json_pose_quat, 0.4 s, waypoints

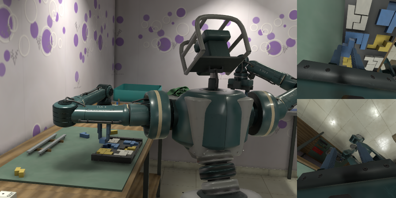R 341 -271 221, -1 0 -100, -78 -62 0, 57. L 328 381 75, 0 0 -100, -46 -89 0, 27. Base. Camera -1118 485 499, 96 -20 -17, -20 -98 3
{"right": {"position": [0.341, -0.271, 0.221], "rotation": [0.001, 0.901, -0.433, -0.003], "gripper": 0.057}, "left": {"position": [0.328, 0.381, 0.075], "rotation": [0.000, -0.972, 0.235, -0.001], "gripper": 0.027}, "base": [0.000, 0.000, 0.000]}

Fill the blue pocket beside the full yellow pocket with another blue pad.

{"left": {"position": [0.317, 0.372, 0.066], "rotation": [0.000, -0.985, 0.172, -0.001], "gripper": 0.024}}
